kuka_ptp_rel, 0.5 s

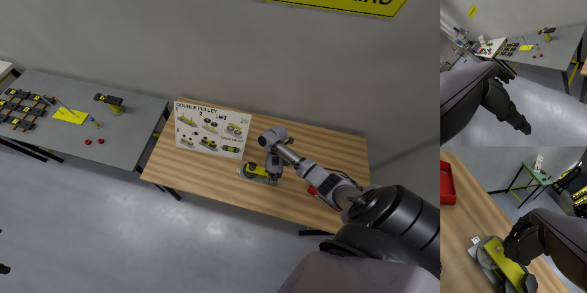R joints -5 30 79 51 -107 -146, 235 -443 996, 1 -1 -100, -78 63 -1, 30, tips 18 28 123, 23 72 125, 5 73 125, -12 43 56, -28 40 51. L joints 28 27 96 26 -87 3, 592 425 1312, 0 0 -100, -100 0 0, 96, tips 15 12 123, 26 -105 124, 5 -106 125, -16 -106 122, -40 -102 103. Torso joints 790. Base. Camera 205 -43 1883, 32 -30 -90, -69 -73 0

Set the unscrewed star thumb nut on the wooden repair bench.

R: PTP_REL {A1 -22.13, A2 9.88, A3 16.84, A4 24.86, A5 38.51, A6 45.78}
R: GRIP(15.2)
R: SET_thumb({thumb_x 1.4, thumb_y 0.0, thumb_z 0.0})
